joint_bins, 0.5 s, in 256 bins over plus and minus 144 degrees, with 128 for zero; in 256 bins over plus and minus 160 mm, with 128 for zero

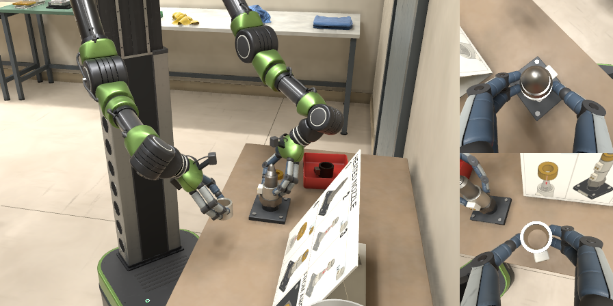R joints 4 35 48 50 -105 16, 678 -106 117, 34 54 -77, 85 -53 0, 38, tips 0 -28 145, 12 27 145, -12 27 145. L joints 0 40 34 29 -112 -12, 620 92 77, 7 -57 -82, -100 -1 -8, 46, tips 0 32 144, 12 -32 147, -12 -31 146. Torso joints 769. Base. Camera 1539 -621 765, -76 47 -45, 54 84 -1

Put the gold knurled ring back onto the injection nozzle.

126 123 137 130 129 136 47 128 128 128 128 128 128 128 128 128 129 111 163 142 131 162 151 128 136 129 128 121 128 128 120 128 128 128 128 128
